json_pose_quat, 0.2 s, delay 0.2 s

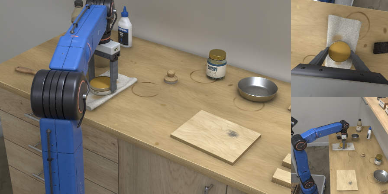R 676 229 30, -1 -1 -100, -15 99 -1, 89. Camera -310 -912 895, 62 59 -52, 69 -72 2
{"arm": {"position": [0.676, 0.229, 0.030], "rotation": [0.003, 0.073, -0.997, 0.004], "gripper": 0.089}}

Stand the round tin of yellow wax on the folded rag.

{"arm": {"position": [0.675, 0.229, 0.027], "gripper": 0.108}}
